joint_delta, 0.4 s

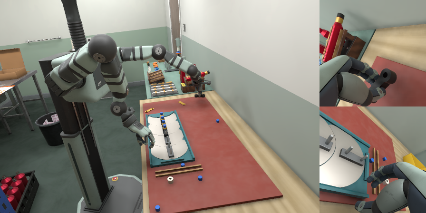R joints 122 16 27 140 48 45 28, 392 -196 897, 0 0 -100, 98 -18 0, 37, tips 13 15 105, 20 64 106, 6 64 105, -8 34 55. L joints 95 17 18 47 58 -17 36, 579 451 859, 0 0 -100, -3 -100 0, 10, tips 13 -28 104, 20 -50 105, 6 -50 105, -9 -34 50. Torso joints 770. Base. Camera 690 -901 1434, -26 87 -43, 96 24 -10

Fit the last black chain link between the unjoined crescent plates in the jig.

R500501500499499499498501t500500500i500500500m500500500r500500500 L576515503560528497483490t502484494i499508497m499508497r500499498 B500500500
